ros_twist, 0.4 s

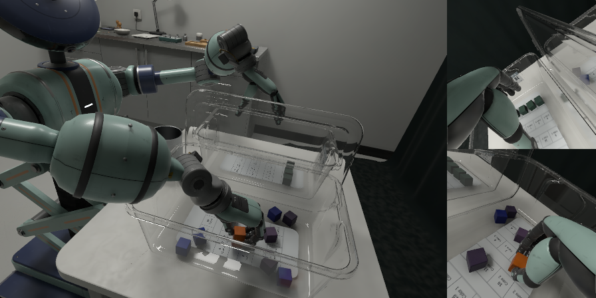R 643 -180 781, -2 16 -99, 95 32 3, 20, tips 15 31 123, 20 66 125, 4 66 125, -12 61 122. L 616 101 949, 0 0 -100, -100 0 0, 96, tips 15 12 123, 21 -106 124, 4 -106 125, -13 -107 122. Camera 675 -570 1216, -19 84 -50, 96 27 9

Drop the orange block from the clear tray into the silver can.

right_twist: {linear: {x: -0.065, y: 0.013, z: 0.149}, angular: {x: 0.00, y: 0.00, z: 0.00}}
right_gripper: {position: 0.005}
right_thumb: {thumb_x: -0.002, thumb_y: -0.003, thumb_z: 0.004}
right_index: {index_x: 0.000, index_y: 0.000, index_z: 0.001}
right_middle: {middle_x: 0.000, middle_y: 0.000, middle_z: 0.000}
right_ring: {ring_x: 0.000, ring_y: 0.000, ring_z: 0.000}
left_twist: {linear: {x: 0.000, y: 0.000, z: 0.000}, angular: {x: 0.00, y: 0.00, z: 0.00}}
left_gripper: {position: 0.096}
left_thumb: {thumb_x: 0.000, thumb_y: 0.000, thumb_z: 0.000}
left_index: {index_x: 0.000, index_y: 0.000, index_z: 0.000}
left_middle: {middle_x: 0.000, middle_y: 0.000, middle_z: 0.000}
left_ring: {ring_x: 0.000, ring_y: 0.000, ring_z: 0.000}
